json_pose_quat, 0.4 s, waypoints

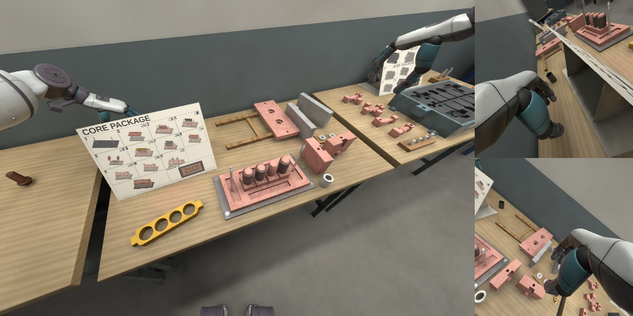R 700 -465 382, 0 -1 -100, 87 49 0, 54, tips 21 21 153, 30 95 155, 5 95 154. L 750 485 152, -1 -1 -100, -44 90 0, 58, tips 21 -19 153, 30 -97 155, 5 -98 155. Base. Head 0 51. Camera 209 0 616, 63 0 -78, 0 -100 0
{"right": {"position": [0.700, -0.465, 0.382], "rotation": [0.002, 0.503, 0.864, -0.002], "gripper": 0.054, "thumb": [0.021, 0.021, 0.153], "index": [0.030, 0.095, 0.155], "middle": [0.005, 0.095, 0.154]}, "left": {"position": [0.750, 0.485, 0.152], "rotation": [0.005, 0.228, -0.974, 0.004], "gripper": 0.058, "thumb": [0.021, -0.019, 0.153], "index": [0.030, -0.097, 0.155], "middle": [0.005, -0.098, 0.155]}, "base": [0.000, 0.000, 0.000], "head": [0.000, 0.891]}

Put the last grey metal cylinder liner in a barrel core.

{"right": {"rotation": [0.002, 0.503, 0.865, -0.001]}, "left": {"position": [0.756, 0.505, 0.112], "rotation": [0.002, 0.210, -0.978, 0.000], "gripper": 0.059, "thumb": [0.021, -0.018, 0.153], "index": [0.029, -0.097, 0.155]}}
